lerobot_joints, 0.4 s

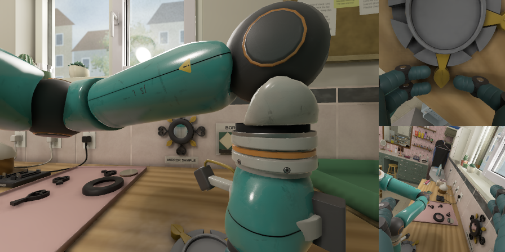R joints 80 60 15 92 130 -85 53, 427 -204 1363, 5 100 -7, 95 -2 32, 126, tips 0 -75 146, 12 74 147, -12 74 147. L joints 95 26 -71 118 -103 95 67, 316 -49 861, 3 -3 -100, 73 -68 4, 27, tips 0 23 129, 12 -22 130, -12 -21 130. Torso joints 432. Base. Head 6 0. Camera 192 10 1040, 99 11 0, 11 -99 0
{"right_j1.pos": 79.6, "right_j2.pos": 59.8, "right_j3.pos": 15.2, "right_j4.pos": 92.1, "right_j5.pos": 129.7, "right_j6.pos": -85.5, "right_j7.pos": 53.4, "right_grip.pos": 100, "right_thumb_x.pos": 0.0, "right_thumb_y.pos": -74.9, "right_thumb_z.pos": 145.6, "right_index_x.pos": 11.5, "right_index_y.pos": 73.6, "right_index_z.pos": 146.7, "right_middle_x.pos": -11.5, "right_middle_y.pos": 73.6, "right_middle_z.pos": 146.7, "left_j1.pos": 94.9, "left_j2.pos": 26.0, "left_j3.pos": -70.7, "left_j4.pos": 118.0, "left_j5.pos": -103.0, "left_j6.pos": 95.2, "left_j7.pos": 67.1, "left_grip.pos": 21, "left_thumb_x.pos": 0.0, "left_thumb_y.pos": 22.7, "left_thumb_z.pos": 129.1, "left_index_x.pos": 11.5, "left_index_y.pos": -21.5, "left_index_z.pos": 130.4, "left_middle_x.pos": -11.5, "left_middle_y.pos": -20.6, "left_middle_z.pos": 130.4, "t1.pos": 431.8, "forward.pos": 0.0, "left.pos": 0.0, "turn_left.pos": 0.0, "pan.pos": 6.4, "tilt.pos": 0.0}

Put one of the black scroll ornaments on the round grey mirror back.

{"right_j1.pos": 79.7, "right_j2.pos": 59.8, "right_j3.pos": 15.1, "right_j4.pos": 92.2, "right_j5.pos": 129.7, "right_j6.pos": -85.4, "right_j7.pos": 53.4, "right_grip.pos": 100, "right_thumb_x.pos": 0.0, "right_thumb_y.pos": -74.9, "right_thumb_z.pos": 145.6, "right_index_x.pos": 11.5, "right_index_y.pos": 73.6, "right_index_z.pos": 146.8, "right_middle_x.pos": -11.5, "right_middle_y.pos": 73.6, "right_middle_z.pos": 146.8, "left_j1.pos": 97.5, "left_j2.pos": 30.9, "left_j3.pos": -65.9, "left_j4.pos": 121.4, "left_j5.pos": -98.0, "left_j6.pos": 97.6, "left_j7.pos": 66.3, "left_grip.pos": 48, "left_thumb_x.pos": 0.0, "left_thumb_y.pos": 39.7, "left_thumb_z.pos": 139.1, "left_index_x.pos": 11.5, "left_index_y.pos": -38.5, "left_index_z.pos": 140.0, "left_middle_x.pos": -11.5, "left_middle_y.pos": -38.6, "left_middle_z.pos": 139.7, "t1.pos": 431.8, "forward.pos": 0.0, "left.pos": 0.2, "turn_left.pos": 0.0, "pan.pos": 6.4, "tilt.pos": 0.0}
